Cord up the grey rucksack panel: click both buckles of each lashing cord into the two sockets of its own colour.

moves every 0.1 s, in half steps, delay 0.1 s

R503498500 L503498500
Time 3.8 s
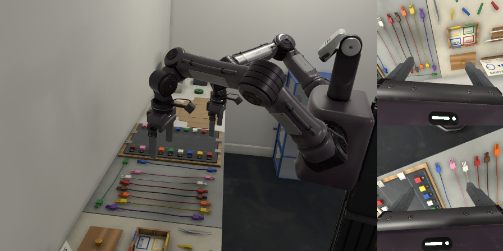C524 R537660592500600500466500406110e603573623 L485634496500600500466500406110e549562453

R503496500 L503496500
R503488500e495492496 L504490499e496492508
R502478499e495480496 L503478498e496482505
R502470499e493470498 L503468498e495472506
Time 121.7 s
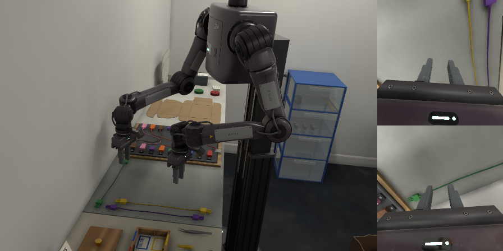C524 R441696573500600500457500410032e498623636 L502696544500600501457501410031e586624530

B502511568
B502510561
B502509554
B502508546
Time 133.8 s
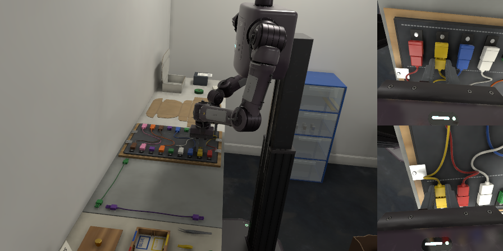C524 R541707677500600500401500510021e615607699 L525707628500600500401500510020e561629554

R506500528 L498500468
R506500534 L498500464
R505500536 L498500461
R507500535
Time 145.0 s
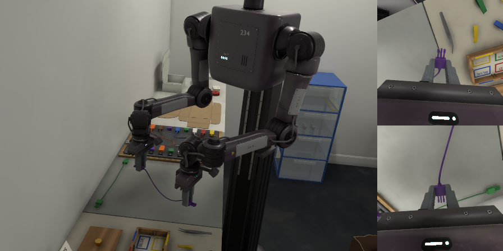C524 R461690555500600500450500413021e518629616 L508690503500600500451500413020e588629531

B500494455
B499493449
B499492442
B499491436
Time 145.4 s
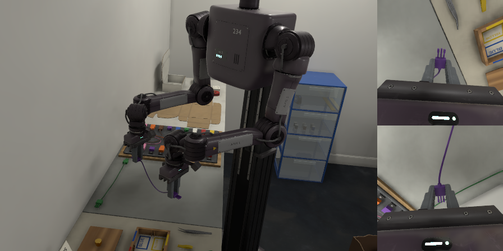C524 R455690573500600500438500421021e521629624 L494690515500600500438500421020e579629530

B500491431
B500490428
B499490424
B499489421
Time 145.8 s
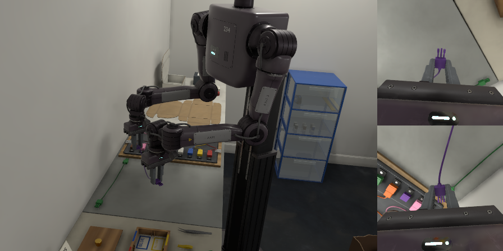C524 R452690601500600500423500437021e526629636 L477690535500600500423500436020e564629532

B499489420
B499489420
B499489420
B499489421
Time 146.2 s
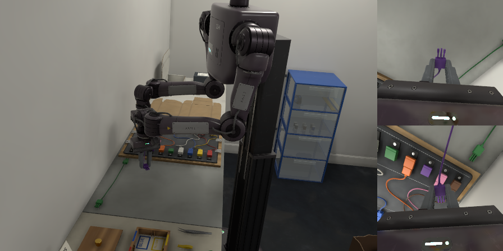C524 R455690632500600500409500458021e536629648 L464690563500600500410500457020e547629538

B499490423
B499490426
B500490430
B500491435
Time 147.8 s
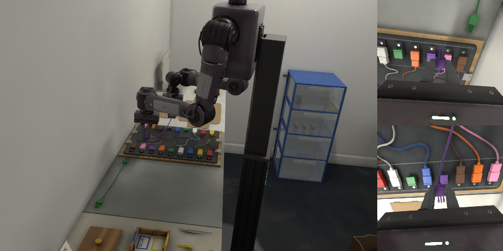C524 R486690689500600500400500507021e566629663 L459690623500600500400500506020e518629564

hold
R500506493 L506506508
R498514484 L511514521
R494528472500502500500 L519528541500502500500
R490542460 L527540558502504499500
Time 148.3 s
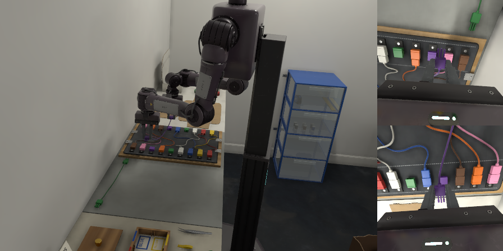C524 R485691687500600500400500507021e566629665 L460692626500600500400500506020e517629563

R488548459501504502500 L528546562502504499500
R492546463 L524546555
R496540475 L518540537501502502500
R499532486 L511532517
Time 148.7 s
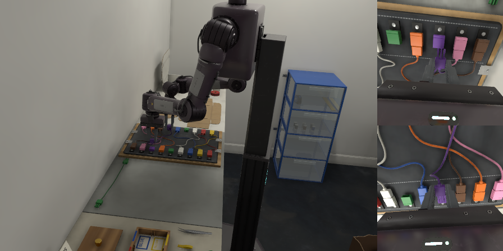C524 R483702679500600501400500509021e567629675 L465702639501600500400501509020e509627566

R498522491 L505522504
R501512494 L503512500
R500504497 L502504499
hold
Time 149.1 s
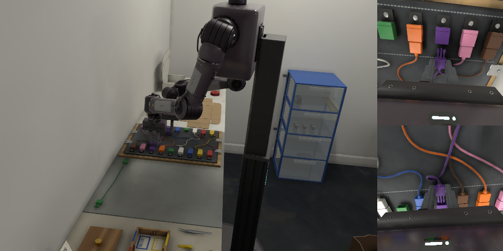C524 R482707677500600500400500509021e566628678 L467707641500600500400500509020e506626568

hold
hold
R502498499500502500500 L503500498
R501498502 L504500495
R502498506 L503498490
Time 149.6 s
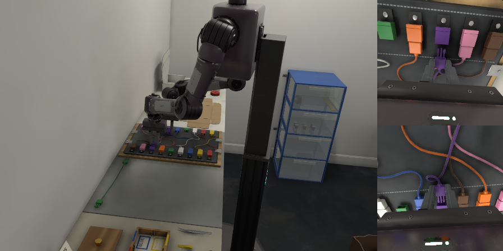C524 R482708677500600500400500510021e566628678 L467707641500600500400500510020e506626567

R504498512 L501498482
R503498518 L499500476
R504498522 L499498473
R503498523 L499498473
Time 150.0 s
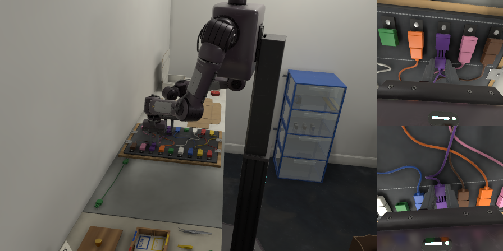C524 R482707680500600500401500510021e566628678 L467707638500600500400500510020e507627565

R504498522 L498500471
R504498522 L499498473
R505498529e493498513 L498500468
R506498534 L498500464494500499500
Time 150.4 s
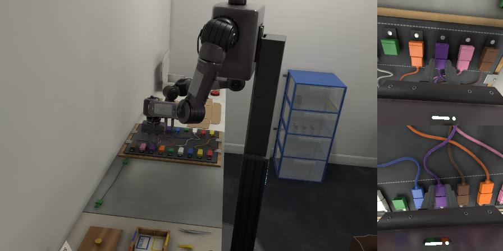C524 R483707683500600498400500509021e566629678 L466707634500600503400500510020e509627561

R506498538 L498500461
L498500461
L498500464
R505498526 L499500473
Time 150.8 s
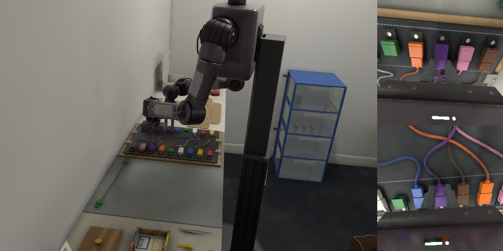C524 R483707683500600497400500509021e566629678 L466707634500600505401500510020e510627560

R505498516 L499500483
R504498505 L501500494
R502498496504502499500 L502500503
R502498493 L502498506
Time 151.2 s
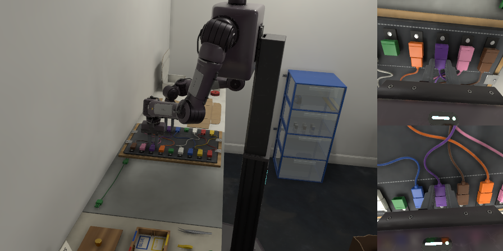C524 R483707683500600499400500510021e566628679 L466707634500600502400500510020e509627561

hold
hold
R502498496 L501498502
R502498499500500500511 L502498499498500501511
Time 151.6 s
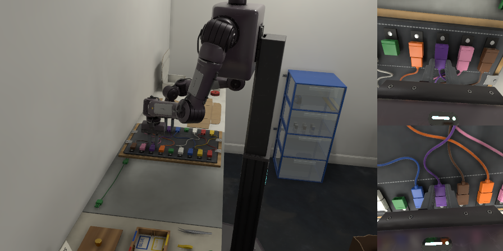C524 R483707683500600500400500510021e566628679 L466707634500600501400500510020e509627562

hold
hold
hold
hold
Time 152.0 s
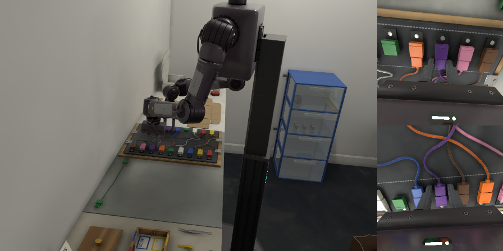C524 R483707683500600500401500510032e566628679 L466707634500600501400500510031e509627562

hold
R502494499 L502496499
R502476499 L502478499
R500458497 L502458496
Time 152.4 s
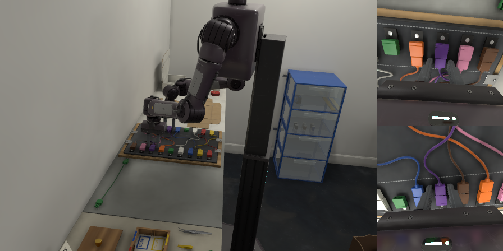C524 R483706684500600500401500510032e566628679 L466707634500600500400500510031e508627562

R495450491500502500500 L497450487500502500500
R488452481500504500500 L490452470500504500500
R472468466502508499500 L476470440500508500500
R453488453502512499509 L464492414500512500540
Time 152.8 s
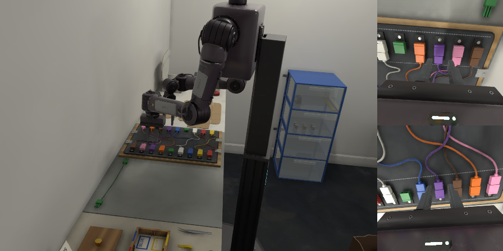C524 R480696681500600500401500512032e566629671 L465696630500600500401500512031e514628562

R445498441500514500500 L455502396500514500540
R441500437500514500500 L452500388500514500540
R441498437500514500500 L453498387500516500539
R441498437500516500500 L455498389499516498500
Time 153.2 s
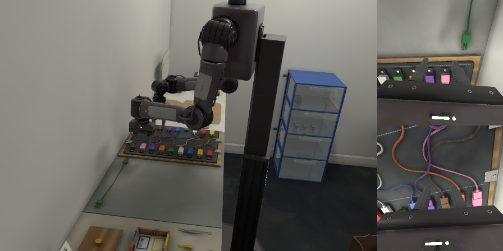C524 R468696668501600500403501523041e556630671 L454696607500600501403500523056e516629554

R444498437500516503500 L455500389499514498500
R442498438500514503500 L453500390498514501500e484492467
R444498440500514500500 L454498394498516501500e488494471
R449498443500514500500 L460498402500514500500e485492477
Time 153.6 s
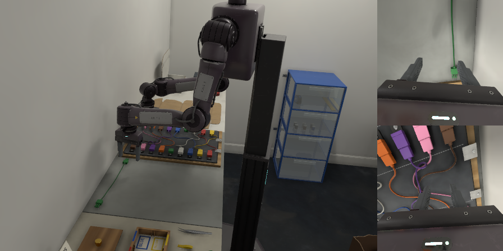C524 R454696654500600500406500534041e544628669 L444696582500600500406500534073e514628547

R464498460498510501500 L471498426500510500500e480492477
R477498477500506503500 L483498455e484492482
R493498490 L493496480498502501500
hold
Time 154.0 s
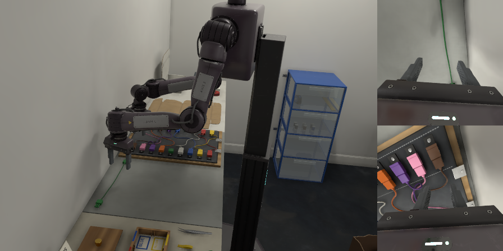C524 R447696646500600500408500540041e534625666 L438697568500600501408500540073e512626542

hold
hold
hold
hold
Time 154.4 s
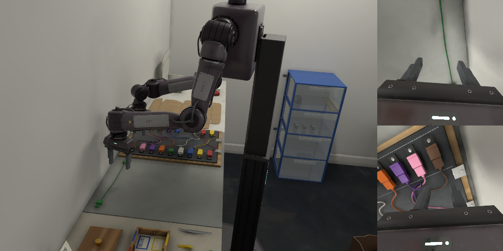C524 R447696646500600500408500540041e534625666 L438696568500600500409500540073e511626542

R501498502
R502498503 L502496503
hold
hold
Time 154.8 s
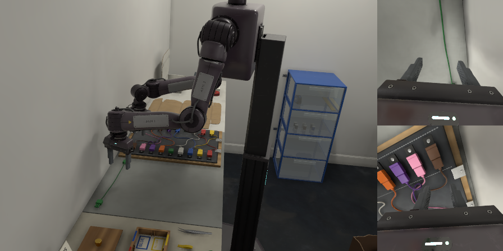C524 R447696646500600500408500540041e533625666 L438696568500600500409500540073e511626542

hold
hold
B500502505
B498508518
B496515536
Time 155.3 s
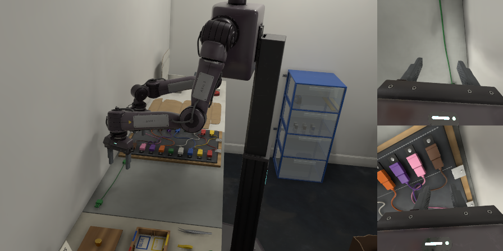C524 R447696646500600500408500540041e533625666 L438696567500600500408500540073e511626542

B494521551
B494524559
B494525558
B494521550
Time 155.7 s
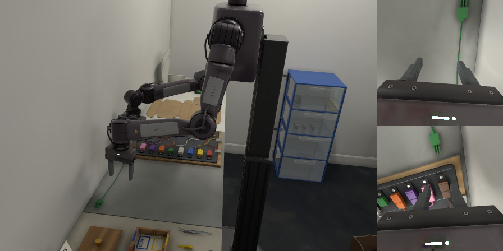C524 R442696621500600500404500526041e525625653 L445696542500600500404500527073e521626527

B496515536
B498507518
hold
R499500508499500498500
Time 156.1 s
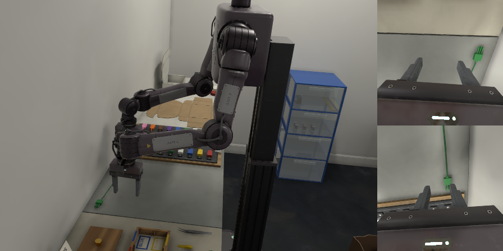C524 R442696599499600501401499515041e520625641 L453696520500600501401500515073e531626516

hold
L502500496
hold
hold
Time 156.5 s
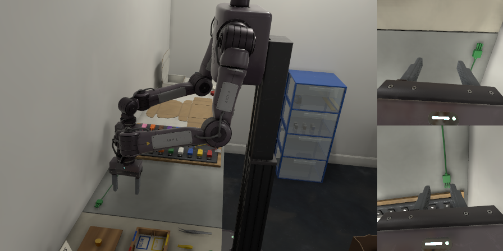C524 R441696601500600500401500515041e520625641 L452696523500600500401500516073e530626516

hold
hold
hold
R500506503 L490504503
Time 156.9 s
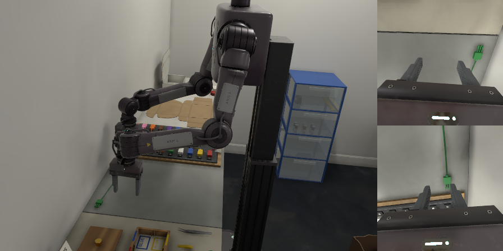C524 R442696600500600500401500515041e520625641 L453696522500600500401500516073e531626516

R497514502 L474514505
R494526505 L449526512
R489538506 L428536518
R487542510 L422540517
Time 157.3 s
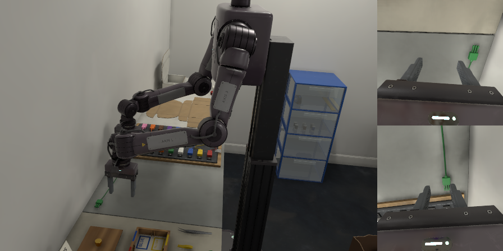C524 R441699600500600500401500515041e518624641 L446700523500600500401500516073e525624514

R489542509 L431540515501498502500
R495540504 L455536510
R501534502 L479532506500500503500
R504522502 L495522504
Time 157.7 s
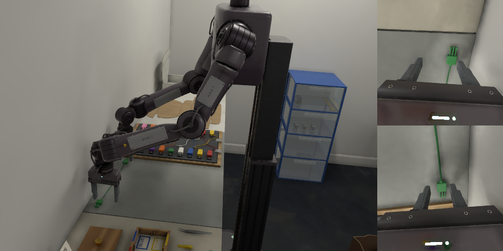C524 R438709602501600500401501515041e513622640 L431709526501600501401501515073e509618515

R503512500 L501512502
R501506502 L501504502
hold
L502498503
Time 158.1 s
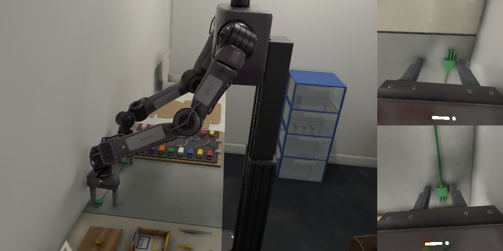C524 R438713601500600500401500515040e511621639 L430713525500600500401500515073e507617516

R502498503500500500460 L502498503500500500460
L504498502500500500460
L504498502500500500460
hold
hold
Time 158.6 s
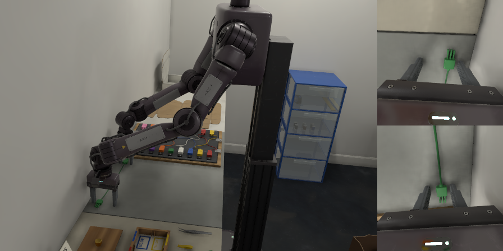C524 R438713602500600500401500515038e511621639 L431713526500600500401500515067e507617516

L501496502500500500460
L501496502500500500460
L502496503500500500467
L504498502
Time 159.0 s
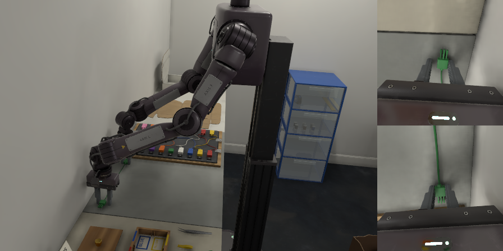C524 R438713602500600500401500515021e511621639 L430713526500600501401500515033e507617516

hold
hold
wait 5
R504498502 L504498502
hold
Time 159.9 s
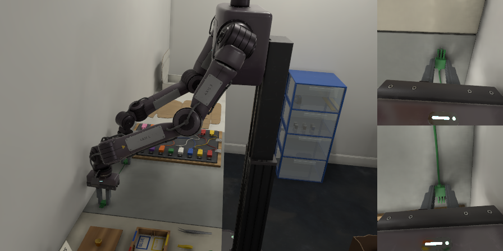C524 R438713602500600500401500515021e511621639 L430713526500600501401500515020e507617516

hold
hold
R501478502 L504476502
R504452502 L505450506
R513420510 L509420515
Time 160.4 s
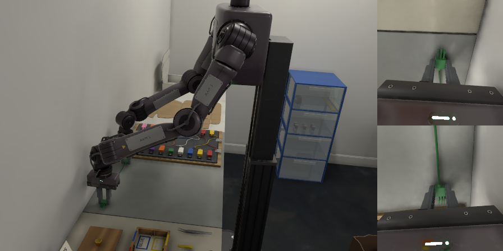C524 R438712602500600500401500515021e512621640 L431712526500600500401500515020e508618516

R524404522500498500500 L521402527500498500500e527520525
R546416543500496500500 L542414551499494498500
R567442564500492500500 L559440576499492498500
R581472579500490500500 L569468593499492498500
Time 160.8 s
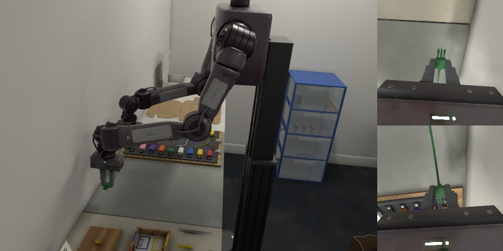C524 R443693606499600500401500514021e525627643 L435694532500600500401500513020e516623521

R586492583502490499500 L576490598499490498500
R589500586502490499500 L578500601500490500500
R587500584500490500500 L577500600500490500500
R589502583500492500500 L577500597502490499500
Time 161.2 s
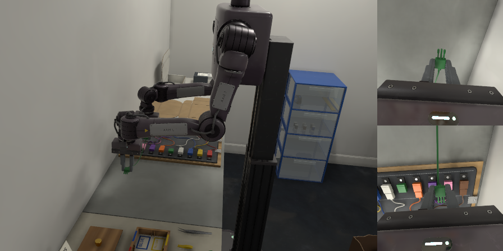C524 R461690624499600500400499506021e547630649 L451690553500600499400500506020e529628533

R589502586502492499500e582486498 L576500595502490499500
R587500587502490499500e575482490 L575500594500490500500
R586500585500490497500e572478482 L574502592500490500500
R585502581500492500500e565474476 L573502588502492499500
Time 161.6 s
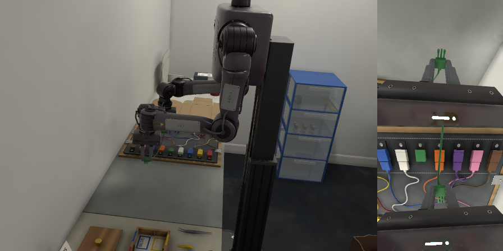C524 R480690643499600500400499499021e567626650 L468690574500600499400500498020e540630536

R579500576500492500500e553476474 L567500580502492499500
R558500556502494499500e533484474 L551500559
R536500533502496499500e515492483 L530500535501496502500
R517500515e505496494 L514500515
